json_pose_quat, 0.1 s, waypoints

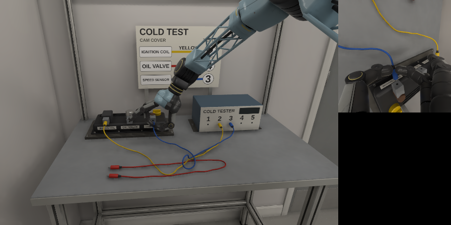R 920 -23 72, 22 46 -86, 57 65 50, 4, tips 0 -16 157, 30 94 177, 0 11 160, -30 94 177. Camera 162 384 498, 77 -50 -39, -54 -84 1
{"arm": {"position": [0.920, -0.023, 0.072], "rotation": [0.030, 0.322, 0.909, 0.263], "gripper": 0.004, "thumb": [0.000, -0.016, 0.157], "index": [0.030, 0.094, 0.177], "middle": [0.000, 0.011, 0.160], "ring": [-0.030, 0.094, 0.177]}}

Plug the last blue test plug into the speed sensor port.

{"arm": {"position": [0.930, -0.026, 0.072], "rotation": [0.026, 0.322, 0.903, 0.285], "gripper": 0.000, "thumb": [0.000, -0.008, 0.153], "index": [0.030, 0.093, 0.177], "middle": [0.000, -0.004, 0.151], "ring": [-0.030, 0.093, 0.177]}}
